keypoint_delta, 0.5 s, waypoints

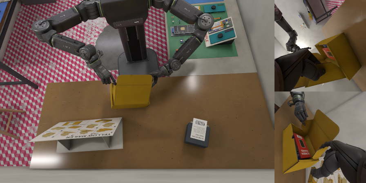R -262 882 420, -6 93 -37, 81 -17 -56, 40, tips 13 8 104, 22 86 103, 5 36 62, -8 34 55, -18 33 50. L -33 963 418, -36 21 -91, 93 11 -34, 0, tips 14 -32 102, 14 -42 105, 5 -38 53, -9 -36 47, -18 -35 43. Base. Camera 1089, -10 92 38, 99 11 0

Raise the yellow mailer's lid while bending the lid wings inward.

R545424422543509595486529582t500499500i488468501m500500500r500500499l500500501 L507504501500501499500501499t502478489i507531480m500500500r500500500l500500500 B500500500
